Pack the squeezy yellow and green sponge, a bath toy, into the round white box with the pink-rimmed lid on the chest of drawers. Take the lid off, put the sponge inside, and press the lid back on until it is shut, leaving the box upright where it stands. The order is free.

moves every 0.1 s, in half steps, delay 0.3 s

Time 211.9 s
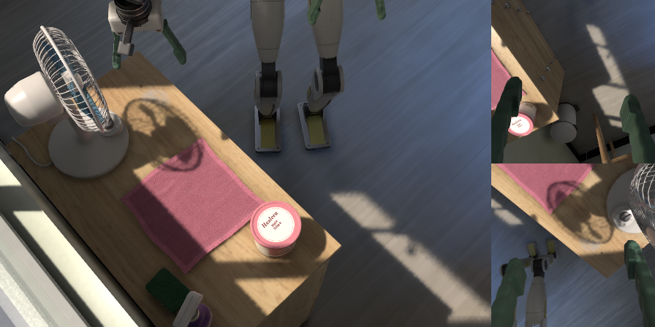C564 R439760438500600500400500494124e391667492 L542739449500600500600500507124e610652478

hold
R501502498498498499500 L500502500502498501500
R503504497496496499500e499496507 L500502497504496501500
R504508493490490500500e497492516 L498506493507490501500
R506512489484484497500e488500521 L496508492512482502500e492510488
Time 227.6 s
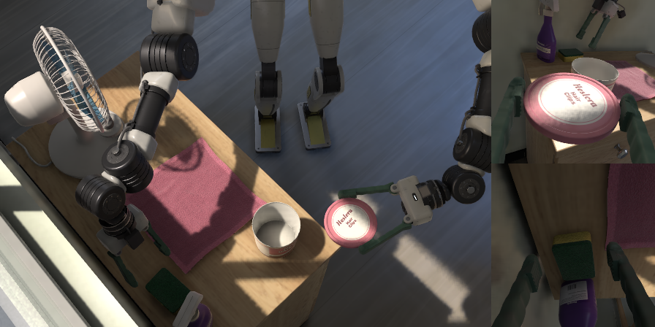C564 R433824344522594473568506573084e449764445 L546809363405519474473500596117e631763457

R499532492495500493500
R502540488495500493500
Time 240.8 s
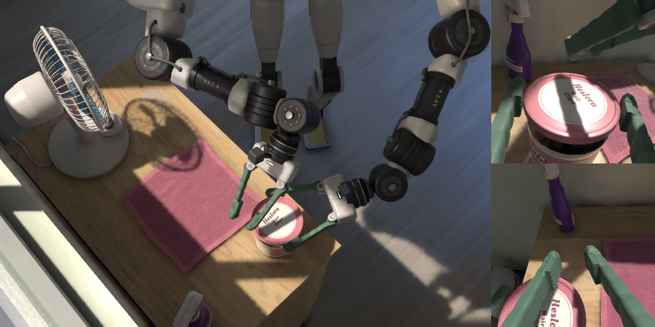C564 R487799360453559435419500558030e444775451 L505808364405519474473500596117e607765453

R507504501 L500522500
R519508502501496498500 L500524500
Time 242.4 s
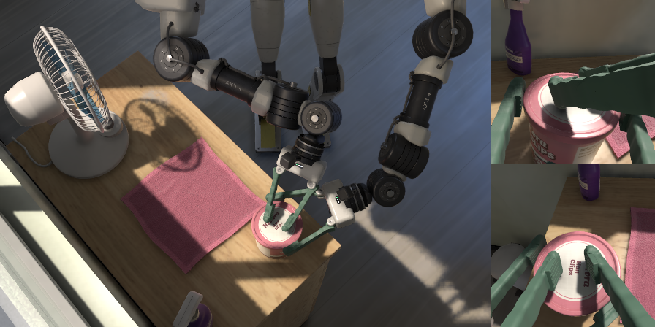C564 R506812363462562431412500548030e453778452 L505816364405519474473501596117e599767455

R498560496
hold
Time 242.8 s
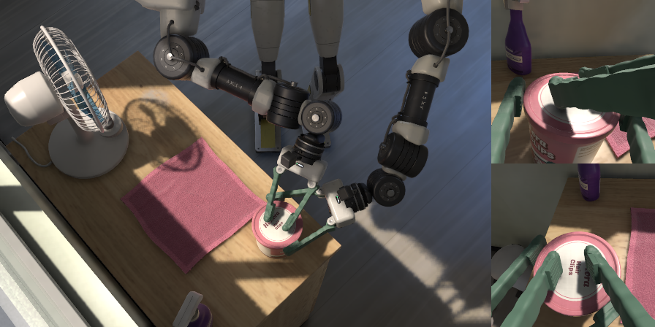C564 R506812364462561430412501548030e453778452 L505816364405519473473501596117e597767455

hold
R497552495
R497540495
R497518495
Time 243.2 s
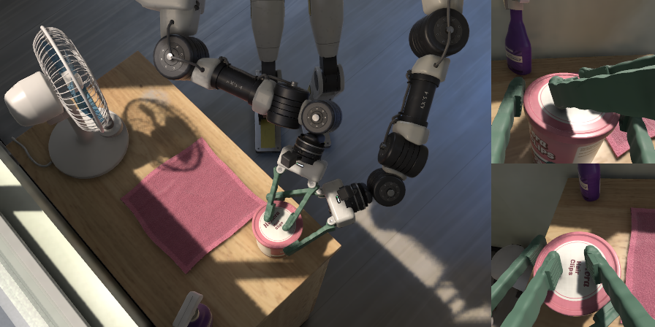C564 R506812364462561430412501548030e453778452 L505816364405519473473501596117e597767455

R495496493
R489472494
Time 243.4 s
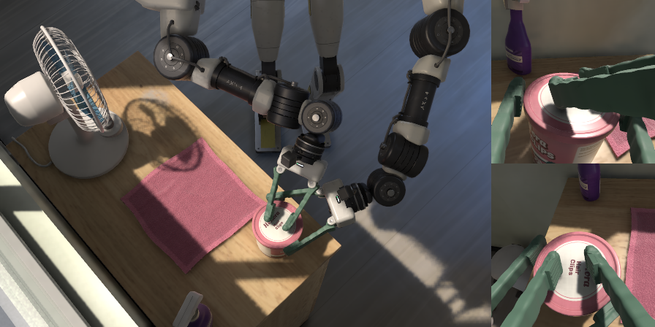C564 R506812364462561430412501548030e453778452 L505816364405519473473501596117e597767455

R481454495498502499500
R457454493497508500500 L502512501
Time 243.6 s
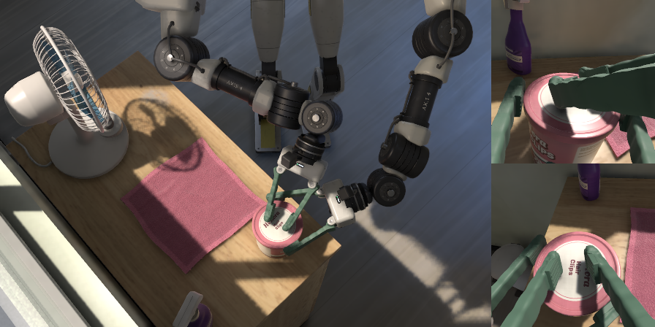C564 R506812363462562431412500548030e453778452 L505816364405518474473500596117e599767455

R435466488499514502500 L502506501
R429474486499514502500 L502498501
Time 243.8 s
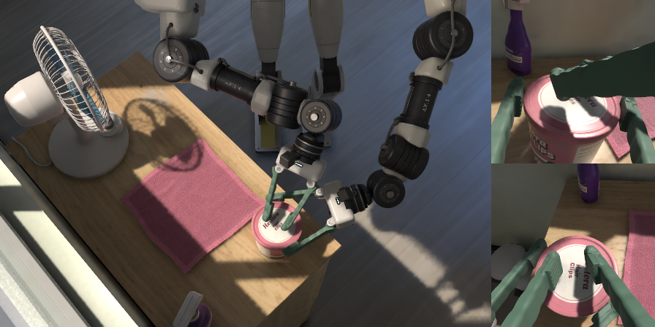C564 R505808363462562431412500548030e453778452 L505816364405518474474500596117e599767455

R438478488497512503500 L502488501
R455484494497508503500 L502482501
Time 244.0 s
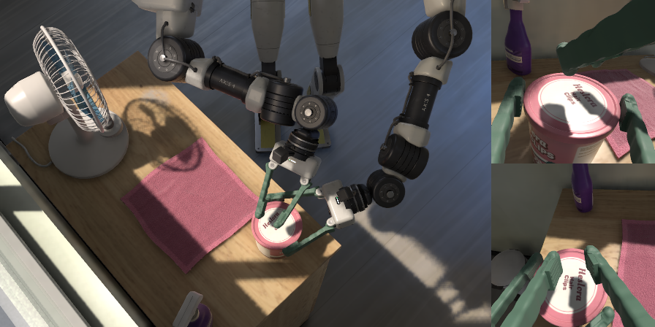C564 R499803362460561432414500551030e450777451 L505816364405519474473500596117e598767455

R476490498499504502500 L500484500
R488496498
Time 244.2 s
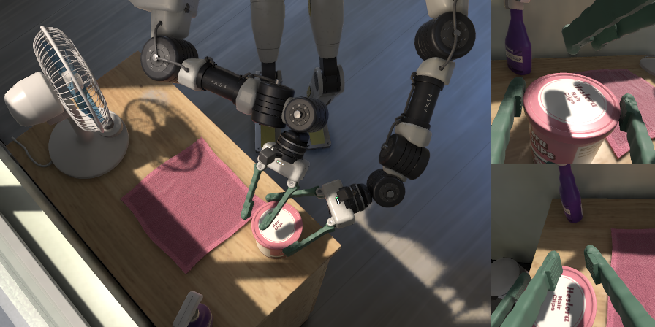C564 R492800361456561434417500555030e447776451 L505816364405519474473500596117e600767455

R496500499500502500500
L500502500
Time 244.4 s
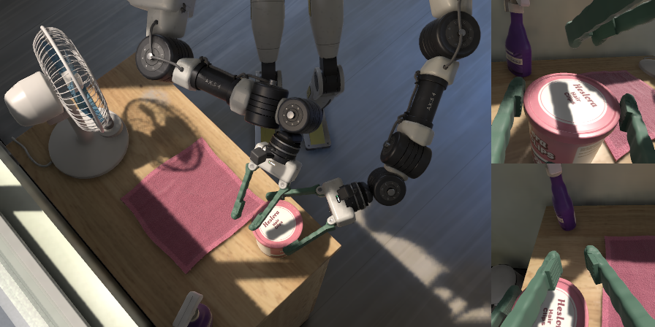C564 R488799360454560434418500557030e444775451 L505813364405519474473500596117e603766454

hold
hold
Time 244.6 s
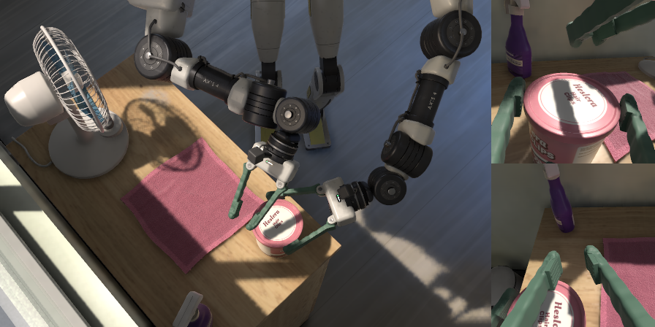C564 R487798360454560435418500558030e443774451 L505813364405519474473500596117e603766454

hold
hold
R500504500
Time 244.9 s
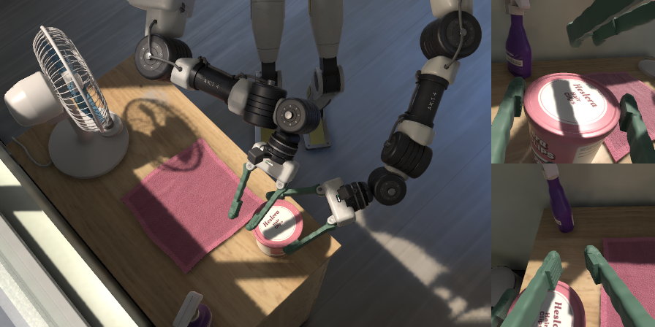C564 R487798360453560435419500558030e443774451 L505813364405519474473500596117e603766454

hold
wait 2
R494498498500500500540 L500506500
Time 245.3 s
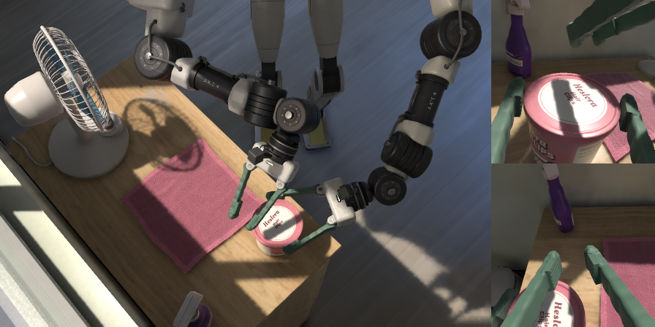C564 R487798360453560435419500558030e443774451 L505813364405519474473500596117e603766454

R485494496500500500540 L500512500
R475492495500500500540 L499516502
R468490497500500500540 L499516502500500500510
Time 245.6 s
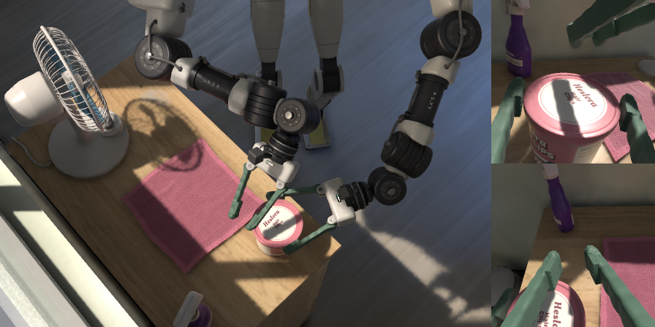C564 R487799360453560435419500558030e443774451 L505813364405519474473500596117e603766454

R465488495500500500540
R465488495500500500540
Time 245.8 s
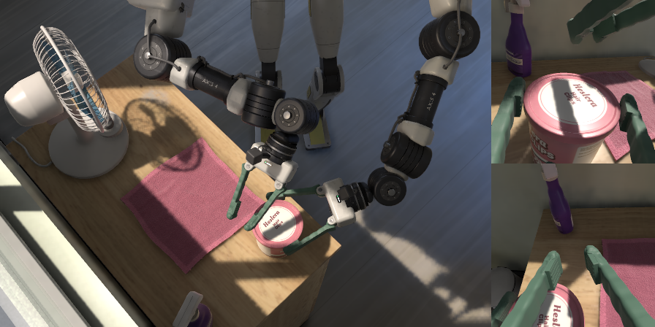C564 R485798360453560435419500558031e442774451 L505814364405519474473500596117e602766454

R473492496500500500540
R481494498500500500540 L503502500
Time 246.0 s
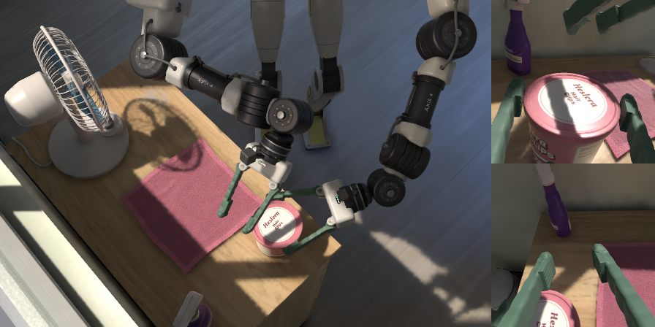C564 R482797359453560435419500558056e440775451 L505816364405519474473500596118e600767455

R491496498 L509500502
L517496504
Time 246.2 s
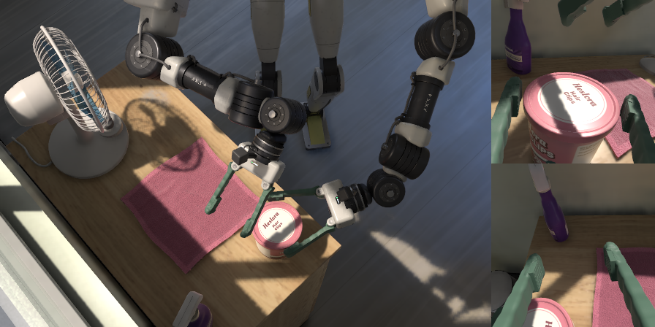C564 R478795359453560435419500558084e438775452 L505816364405519474473500596124e600767455

L532492508
L545490514
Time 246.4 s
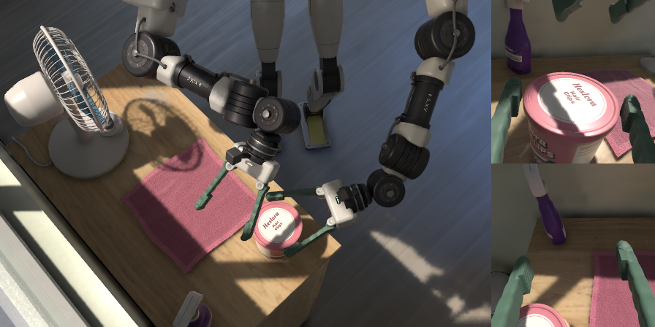C564 R476795358454560435419500558113e436775452 L505816364405519474473500596124e600767455

L546484522500504497500
L541478529502508494500
